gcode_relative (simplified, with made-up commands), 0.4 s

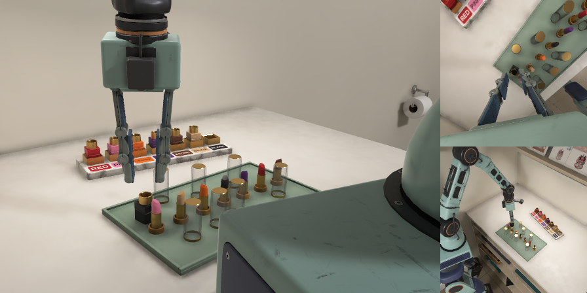R 455 102 94, 8 -2 -100, -33 -94 -1, 30. Camera -92 263 328, 84 -43 -34, -44 -90 4

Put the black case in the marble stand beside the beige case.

G91 G1 X-0.1 Y-0.1 Z-26.0
